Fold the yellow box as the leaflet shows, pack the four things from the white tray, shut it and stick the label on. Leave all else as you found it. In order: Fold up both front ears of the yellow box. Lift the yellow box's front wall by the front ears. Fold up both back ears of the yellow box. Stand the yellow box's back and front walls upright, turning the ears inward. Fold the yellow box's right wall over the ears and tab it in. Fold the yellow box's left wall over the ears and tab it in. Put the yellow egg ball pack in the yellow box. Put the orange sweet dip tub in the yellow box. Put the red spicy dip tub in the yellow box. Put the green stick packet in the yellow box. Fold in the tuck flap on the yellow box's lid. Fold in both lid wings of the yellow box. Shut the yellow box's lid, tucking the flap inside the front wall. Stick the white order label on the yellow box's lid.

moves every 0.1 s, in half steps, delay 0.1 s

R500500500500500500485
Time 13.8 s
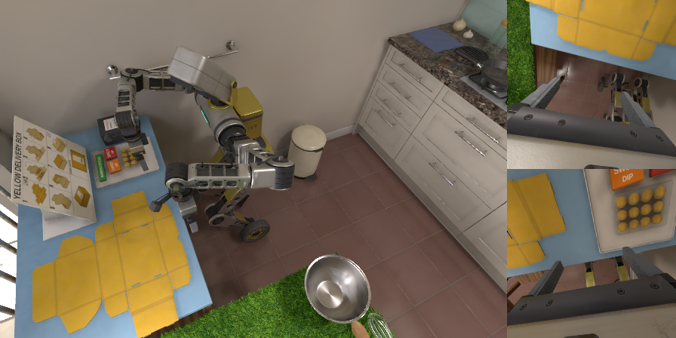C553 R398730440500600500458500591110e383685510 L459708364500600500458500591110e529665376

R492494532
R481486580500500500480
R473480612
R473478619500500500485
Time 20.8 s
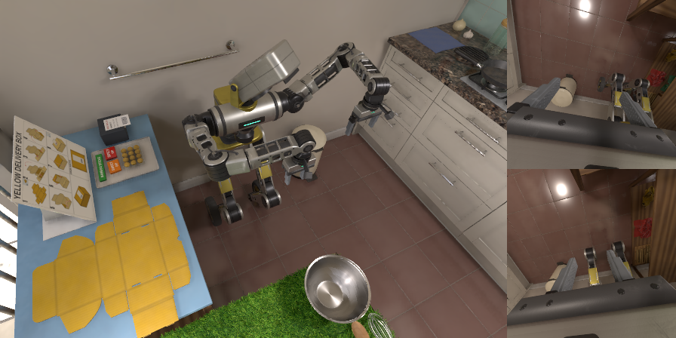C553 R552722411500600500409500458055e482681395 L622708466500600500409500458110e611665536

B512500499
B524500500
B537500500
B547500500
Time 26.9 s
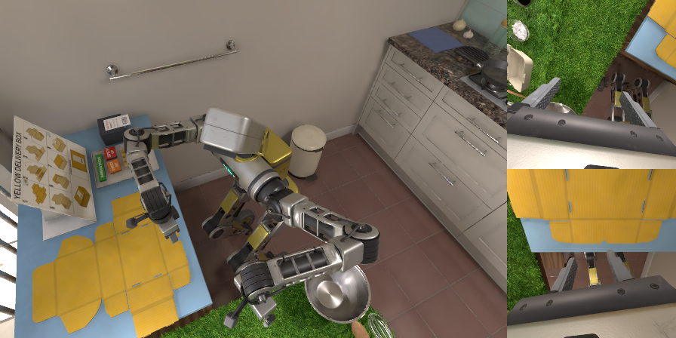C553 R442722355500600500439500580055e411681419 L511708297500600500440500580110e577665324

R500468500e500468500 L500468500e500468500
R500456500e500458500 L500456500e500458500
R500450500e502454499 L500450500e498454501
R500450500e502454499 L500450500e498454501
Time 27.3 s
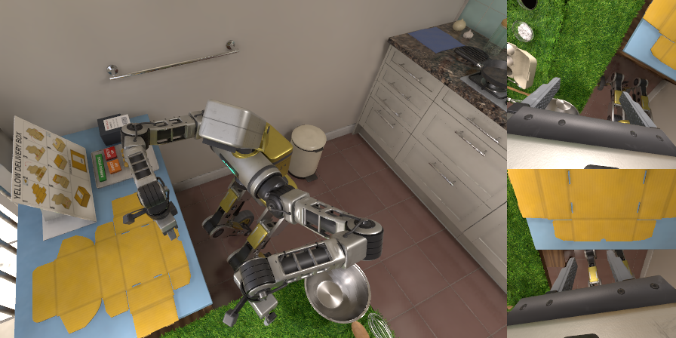C553 R442714354500600500440500580055e411675418 L511700297500600500440500580110e576659324

R500456500e500456500 L500456500e500458500
R500462500e500460500 L500462500e500460500
R500470500e498464501 L500470500e502464499
R500484500e498476501 L500482500e503476497
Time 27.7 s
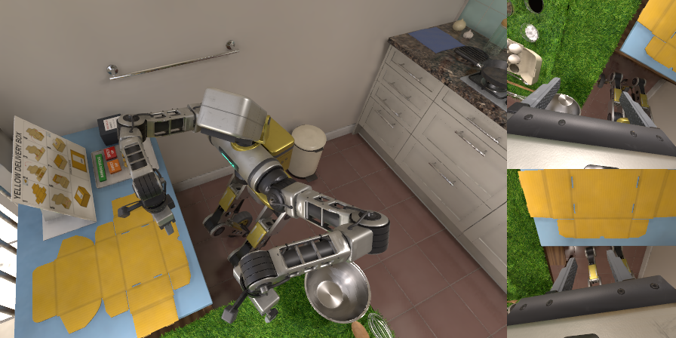C553 R442705354500600500439500580055e412665418 L511690297500600500440500580110e576649324

R500496500
hold
L500500500
hold
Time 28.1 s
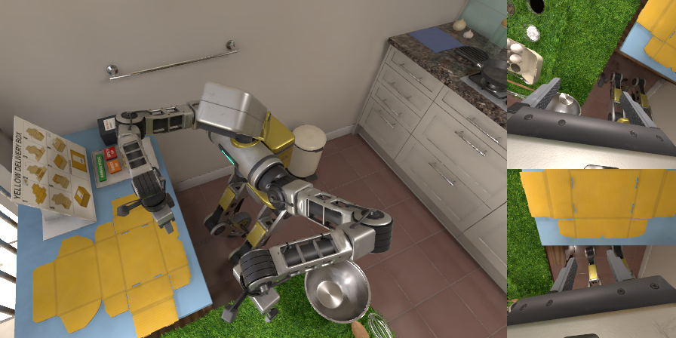C553 R442704354500600500439500580055e411662418 L511689297500600500440500580110e577646323

hold
hold
L504502498501498502500
L507506495502496504500
L509512492502496505500
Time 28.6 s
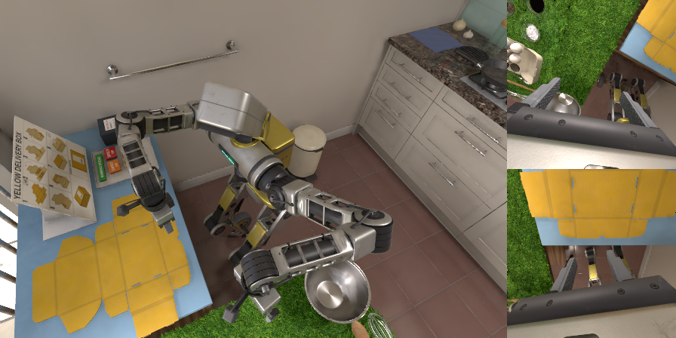C553 R442704354500600500439500580055e411662418 L511689297499600500439499579110e577647323

L510518489505494507500
L510522489506492508500e519544489
L509526490507492512500e520556485
L502532490507494512500e517560484
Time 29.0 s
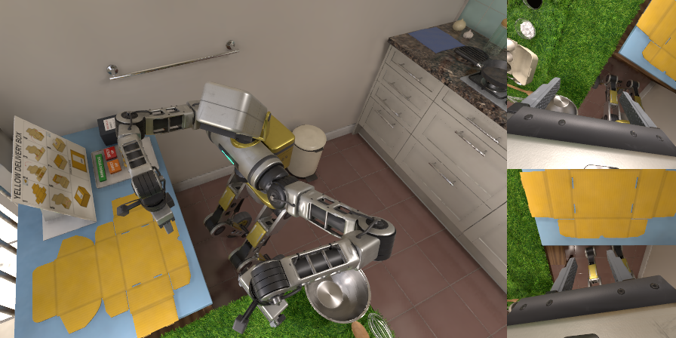C553 R442704354500600500439500580055e411662418 L513694295493600504435492576110e581654322

L495538493509496511500e508564479
L485542496509498511500e500572474
L472544497509500511500e492572473
L460546502511504510500e476574465
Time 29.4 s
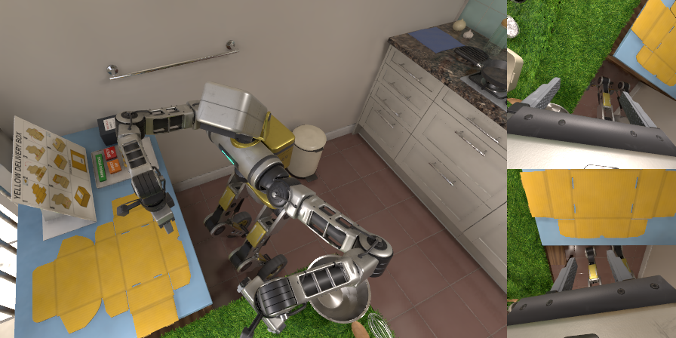C553 R442704354500600500439500580055e411662418 L511702293483598511435481573110e583669317

L444548507510506509500e461570460
L429548511507508506500e449568457
L417546519505512502500e432560455
L408540525503516501500e423544459
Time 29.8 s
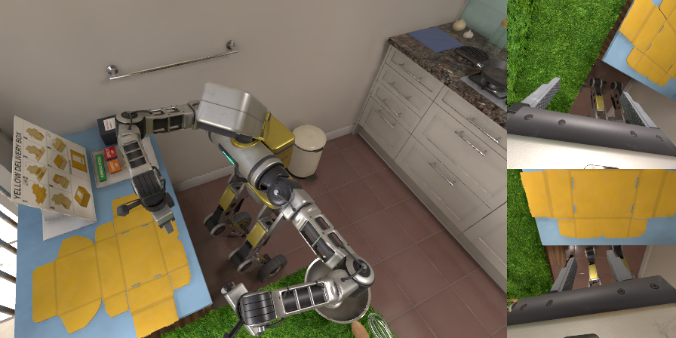C553 R442703354500600500439500580055e411662418 L497713295479596519440472575110e574684309

L404530529497518499500e412526462
L404524535493518494500e405518467
L409524537491516493500e404506474
L419528533488514492500e411496482
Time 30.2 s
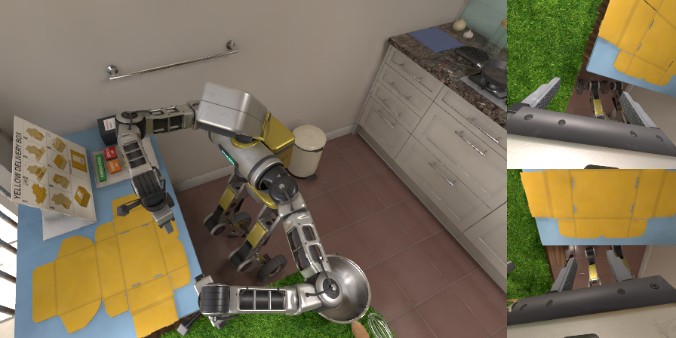C553 R442703354500600500439500580055e411662418 L476720303484597519450476583110e555692301

L430532529487512490500e423488488
L440534526486508489500e425488493
L451532523487506490500e436488498
L460528519488506492500e450488500
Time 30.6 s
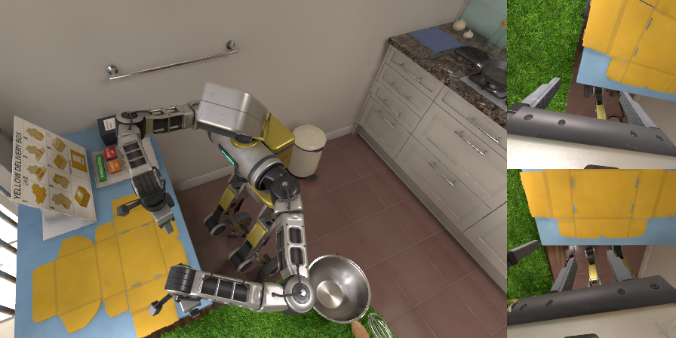C553 R442704354500600500439500580055e411662418 L461727309494599510456488589110e536690298

L469522514488506492500e455492502
L476516510489504494500e464492503
L483510505492502497500e475490502
L490506502496502500500
